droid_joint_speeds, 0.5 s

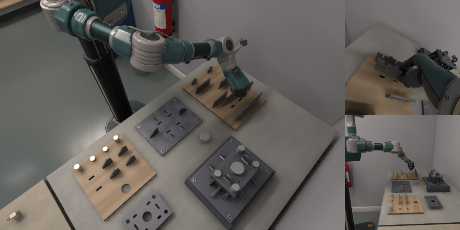R joints 87 1 -111 67 -129 69 -72, 670 102 948, 11 8 -99, 91 -40 7, 0, tips 15 38 124, 23 53 125, 9 53 125, -10 41 58, -22 40 53. Torso joints 770. Base. Camera 730 -512 1641, -30 44 -84, 85 53 -2

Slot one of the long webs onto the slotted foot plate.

[0.00, -0.04, 0.12, -0.01, 0.28, 0.88, 0.87, 1.00, 0.000, 0.000, 0.000, 0.000, 0.000, 0.000, 0.000, 0.000, 0.000, 0.000, 0.000, 0.000, -0.001, 0.002, -0.004, 0.000, 0.000, 0.000, 0.000]
